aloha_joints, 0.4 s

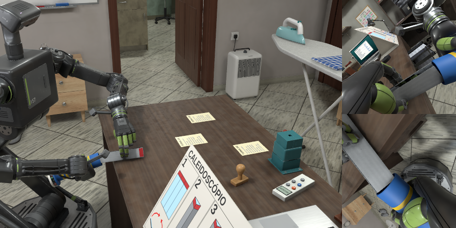R joints 59 58 -81 100 126 -65 69, 341 -118 -2, -58 81 -3, 24 15 -96, 15, tips 15 32 122, 21 62 124, 4 61 122, -12 59 119, -27 72 109. L joints 60 27 -73 105 46 -43 21, 486 -69 22, 20 -29 -94, -51 78 -35, 28, tips 15 -26 124, 24 -69 125, 7 -70 126, -10 -40 64, -21 -39 58. Torso joints 286. Base. Camera 991 -1218 796, -23 87 -44, 97 26 0
[1.049, 0.479, -1.274, 1.827, 0.805, -0.751, 0.373, 0.29, 0.015, -0.026, 0.124, 0.024, -0.069, 0.125, 0.007, -0.070, 0.126, -0.010, -0.040, 0.064, -0.021, -0.039, 0.058, 1.026, 1.017, -1.420, 1.750, 2.206, -1.142, 1.200, 0.15, 0.015, 0.032, 0.122, 0.021, 0.062, 0.124, 0.004, 0.061, 0.122, -0.012, 0.059, 0.119, -0.027, 0.072, 0.109, 0.286, 0.000, 0.000, 0.000]

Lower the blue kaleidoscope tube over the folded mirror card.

[1.048, 0.479, -1.274, 1.826, 0.804, -0.749, 0.373, 0.27, 0.015, -0.026, 0.124, 0.023, -0.068, 0.125, 0.006, -0.067, 0.125, -0.010, -0.040, 0.065, -0.021, -0.039, 0.059, 1.059, 1.003, -1.423, 1.742, 2.211, -1.185, 1.263, 0.00, 0.019, 0.052, 0.116, 0.020, 0.050, 0.120, 0.004, 0.061, 0.122, -0.012, 0.058, 0.119, -0.027, 0.070, 0.108, 0.286, 0.000, 0.000, 0.000]
